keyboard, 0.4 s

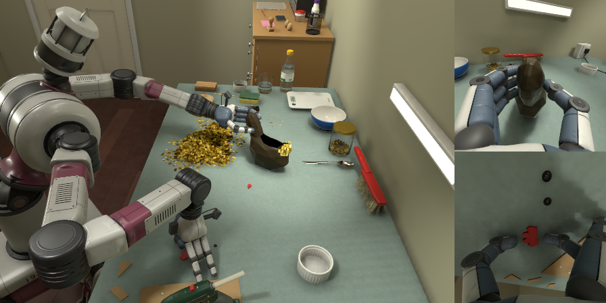R -109 790 581, -11 98 -15, 59 -5 -80, 38, tips 0 -29 128, 23 101 131, 0 27 131, -23 102 129. L 98 641 1022, 89 11 -43, -44 1 -90, 40, tips 0 31 145, 23 -26 146, 0 -27 147, -23 -27 146. Camera 791, 0 60 80, 100 -1 0

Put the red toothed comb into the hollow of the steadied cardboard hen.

R> f1 x8 thumb 0 5 0 middle 0 -5 0 L> x15
